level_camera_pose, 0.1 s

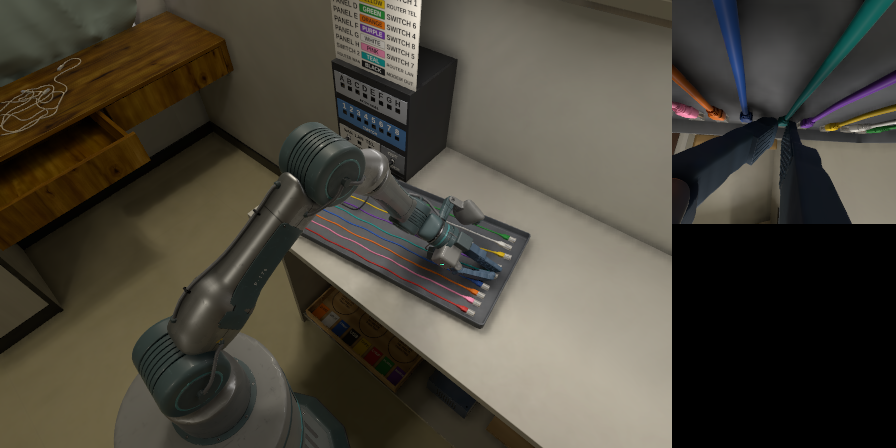R 297 898 571, 79 53 -32, 48 -20 85, 10. Base. Camera 1681, -7 77 64, 100 9 0
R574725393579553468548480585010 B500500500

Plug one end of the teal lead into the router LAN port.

R574723393579553468548480585008
